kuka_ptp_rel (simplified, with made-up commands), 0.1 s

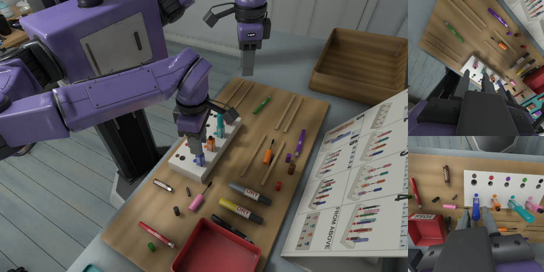R joints 105 28 81 101 -45 -104 -101, 466 -47 132, 0 0 -100, -43 90 0, 30. L joints 132 41 67 103 -24 -109 131, 462 153 249, 0 0 -100, 64 -77 0, 30. Torso joints 658. Base. Camera 773 -312 610, -49 46 -74, 74 67 -7

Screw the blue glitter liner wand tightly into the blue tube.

R: PTP_REL {A1 -1.91, A2 0.11, A3 2.13, A4 0.09, A5 -0.52, A6 -2.04, A7 -10.13}
